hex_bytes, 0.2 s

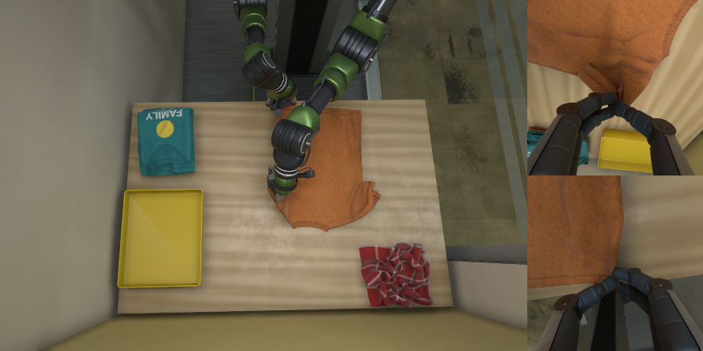R 67 1048 483, 0 100 0, -100 0 6, 0, tips 0 -6 142, 12 6 144, -12 7 144. L 42 957 186, -16 99 0, 8 1 -100, 0, tips 0 5 142, 12 -7 145, -12 -6 144. Base. Camera 1093, 1 97 22, 100 -1 0

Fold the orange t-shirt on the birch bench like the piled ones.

80E88281F7F88007F4FFF80080080080080080080080080074980089F80F7B57FCFFF800800800800800800800800800800800800
